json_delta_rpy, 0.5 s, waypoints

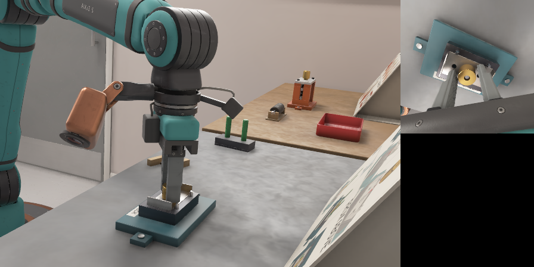R 843 -192 49, 0 0 -100, 73 -68 0, 33. Camera 1193 -693 307, -50 82 -26, 84 54 8

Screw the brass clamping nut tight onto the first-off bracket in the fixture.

{"arm": {"position": {"x": -0.1, "y": 0.3, "z": -0.2}, "rotation": {"roll": -0.2, "pitch": 0.1, "yaw": 70.4}}}
